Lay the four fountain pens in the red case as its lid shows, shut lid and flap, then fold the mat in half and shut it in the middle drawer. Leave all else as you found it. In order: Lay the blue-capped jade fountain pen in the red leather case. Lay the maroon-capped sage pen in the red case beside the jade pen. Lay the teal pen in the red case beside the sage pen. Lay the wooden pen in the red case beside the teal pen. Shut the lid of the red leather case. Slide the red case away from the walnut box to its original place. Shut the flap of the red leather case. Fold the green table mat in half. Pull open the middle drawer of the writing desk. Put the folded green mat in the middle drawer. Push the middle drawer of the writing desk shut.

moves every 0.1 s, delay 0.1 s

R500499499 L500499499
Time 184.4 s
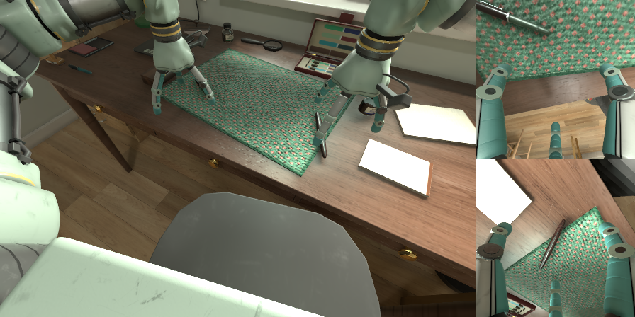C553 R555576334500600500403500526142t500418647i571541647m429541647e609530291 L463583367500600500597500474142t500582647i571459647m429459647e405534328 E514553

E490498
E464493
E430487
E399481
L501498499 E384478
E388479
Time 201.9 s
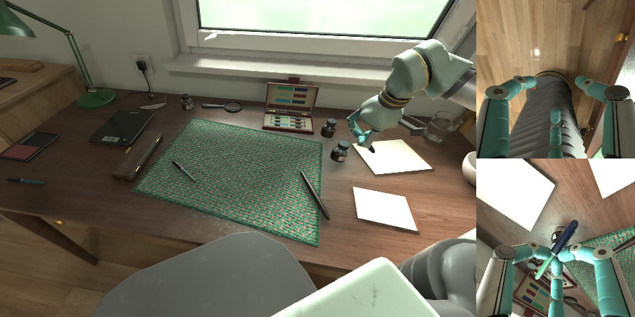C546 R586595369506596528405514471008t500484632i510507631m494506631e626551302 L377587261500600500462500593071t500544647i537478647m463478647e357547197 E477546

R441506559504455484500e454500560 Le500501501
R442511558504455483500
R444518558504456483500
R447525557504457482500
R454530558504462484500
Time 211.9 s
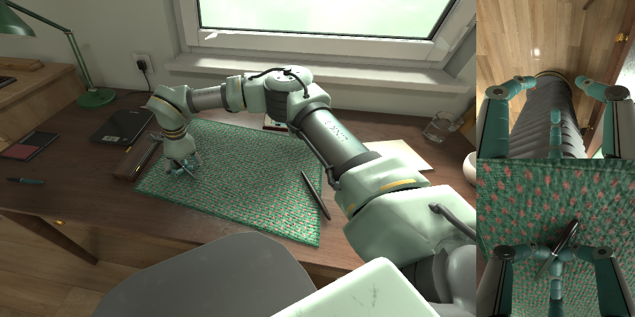C546 R459620357501600500571500570010t500483633i510507631m493506631e527547343 L377587261500600500462500593071t500544647i537478647m463478647e358547196 E477546

R537458517503536500500
R546467522504542501500
R555480526504546501500
R559489529505547501500
R562495530504548502500
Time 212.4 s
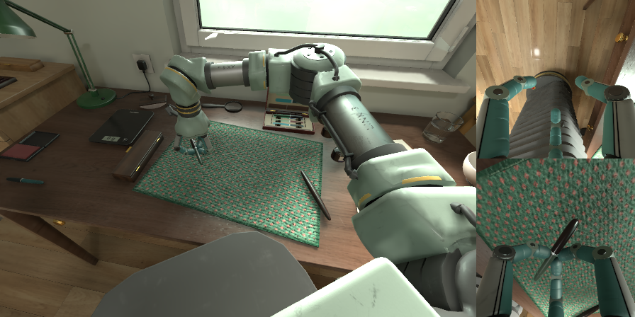C546 R474607364501600504596498527010t500483633i510507631m493505631e544539345 L377587261500600500462500593071t500544647i537478647m463478647e358547197 E477546

R563498531505548502500
R564500531505548503500
R564501531505548503500e549511496
R564501531505548504500
R564500531505548505500
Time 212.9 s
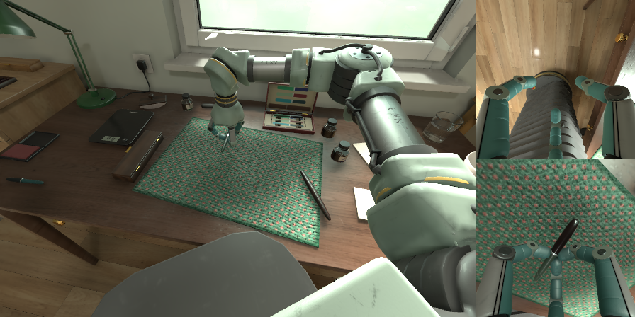C546 R498606377502599510593502463010t500483633i510507631m493505631e564542344 L377587261500600500462500593071t500544647i537478647m463478647e358547196 E477546

R564500531505547505500
R564500531505547505500
R564501531505547506500
R564500531506548506500
R564501533506547507500
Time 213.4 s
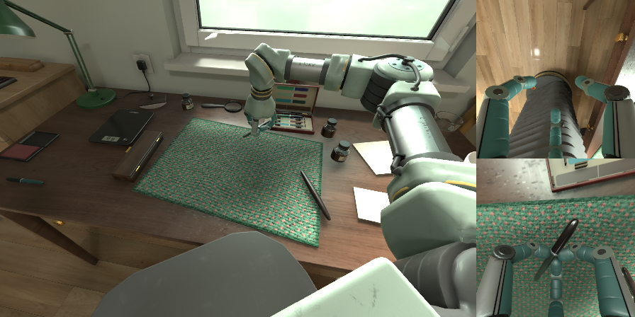C546 R523607389503599515552511415010t500483633i510507631m493505631e580546340 L377587261500600500462500593071t500544647i537478647m463478647e358547196 E477546

R563501535506546507500
R559504540505542507500
R553506544505537506500
R542509549504527505500
R532511551503518503500
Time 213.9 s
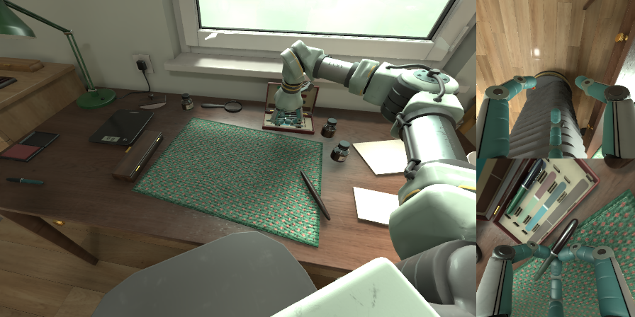C546 R546609405504598520495520402010t500483633i510507631m493505631e586550337 L377587261500600500462500593071t500544647i537478647m463478647e358547196 E477546

R520511546502510502500
R512509537
R506506524
R503503513
hold
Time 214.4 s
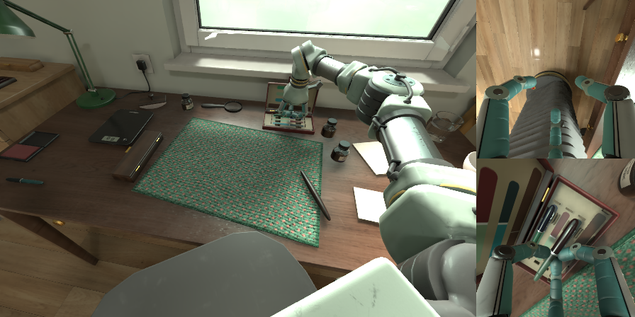C546 R553613420504598521482521404010t500483633i510507631m493505631e574553342 L377587261500600500462500593071t500544647i537478647m463478647e358547196 E477546

hold
hold
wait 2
R500498499
R500504500
R500514501
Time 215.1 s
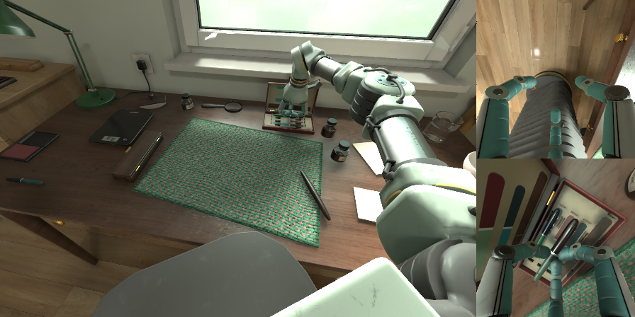C546 R553613422504598521483522404010t500483633i510507631m493505631e574553342 L377587261500600500462500593071t500544647i537478647m463478647e358547196 E477546

R499522502
R500525502
R500521502
hold
hold
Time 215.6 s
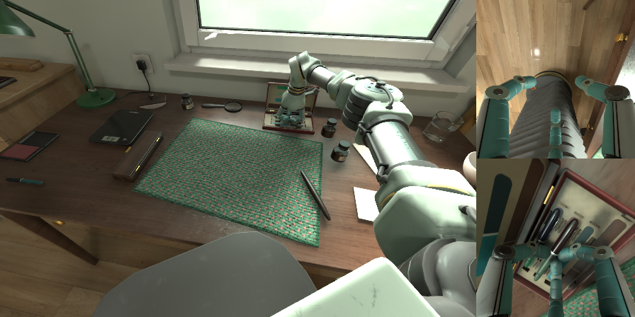C546 R553622423504598521483522404010t500483633i510507631m493505631e571558343 L377587261500600500462500593071t500544647i537478647m463478647e358547196 E477546

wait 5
R500499498
hold
hold
R500498498
hold
hold
hold
Ri499499499m501498498
Rt500501499i502500500m497500500
